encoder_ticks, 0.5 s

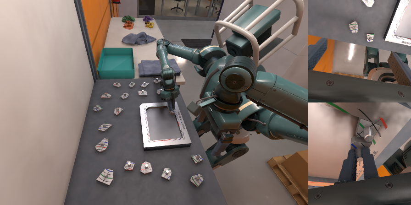R joints 90 43 -96 132 -82 69 -39, 276 -69 65, -19 29 -94, -82 -57 -1, 13. L joints 6 124 28 118 -43 99 -141, 285 304 325, 0 0 -100, 0 -100 0, 110. Torso joints 373. Base. Camera 502 551 693, -14 -72 -68, -99 13 6
3071,2543,954,3550,1113,2833,1604,13,2114,3461,2371,3394,1557,3174,449,110,373,0,0,2048

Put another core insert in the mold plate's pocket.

3054,2547,941,3551,1088,2823,1600,0,2113,3461,2371,3394,1557,3174,449,110,373,0,0,2048
